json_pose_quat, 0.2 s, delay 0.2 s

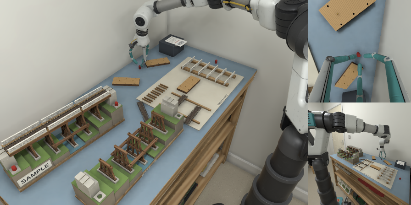R 461 -757 37, 6 -20 -98, 29 -93 21, 28, tips 0 -18 200, 19 11 200, -19 12 200. Base. Camera 500 480 817, -7 -75 -66, -100 9 0
{"arm": {"position": [0.461, -0.757, 0.037], "rotation": [0.104, 0.983, 0.151, 0.014], "gripper": 0.028, "thumb": [0.000, -0.018, 0.200], "index": [0.019, 0.011, 0.200], "middle": [-0.019, 0.012, 0.200]}, "base": [0.000, 0.000, 0.000]}

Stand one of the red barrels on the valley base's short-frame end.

{"arm": {"position": [0.466, -0.751, 0.029], "rotation": [0.104, 0.982, 0.155, 0.018]}}
